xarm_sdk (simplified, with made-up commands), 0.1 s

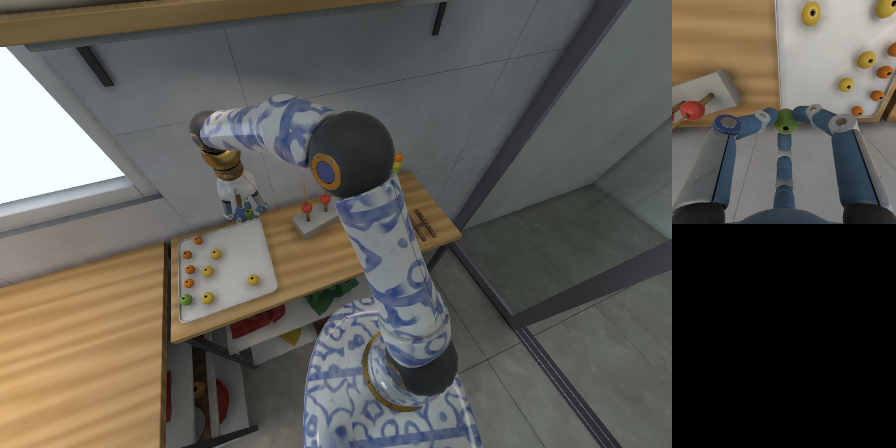R 450 337 170, 1 1 -100, 28 96 1, 23, tips 0 -17 146, 18 10 146, -19 12 146. Base. Camera 13 144 698, 58 -6 -81, -10 -99 0
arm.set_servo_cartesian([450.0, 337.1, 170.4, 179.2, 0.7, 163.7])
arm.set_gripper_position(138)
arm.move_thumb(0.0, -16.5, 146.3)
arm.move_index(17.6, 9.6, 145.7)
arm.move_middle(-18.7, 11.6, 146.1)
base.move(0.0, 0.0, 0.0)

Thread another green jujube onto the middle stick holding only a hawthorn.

arm.set_servo_cartesian([472.5, 300.7, 201.1, 179.6, 0.7, 163.6])
arm.set_gripper_position(48)
arm.move_thumb(0.0, -9.5, 143.4)
arm.move_index(9.5, 5.2, 142.1)
arm.move_middle(-9.3, 5.7, 141.5)
base.move(-0.2, 0.1, 0.0)
